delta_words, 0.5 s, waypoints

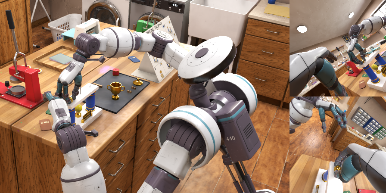R -258 905 1487, 1 100 1, -68 1 -73, 13, tips 21 42 152, 34 75 154, 8 75 154. L -285 858 1271, -38 66 65, 33 75 -57, 119, tips 21 14 152, 30 -130 154, 6 -130 154. Base. Camera 1081, 4 51 86, 100 -8 0

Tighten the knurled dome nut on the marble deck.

R up 2 near 3 cw 48 tipleft 1 close 13t504527490i497486495m500487494 L right 0 tipaway 0i500500500m500500500 B500500500
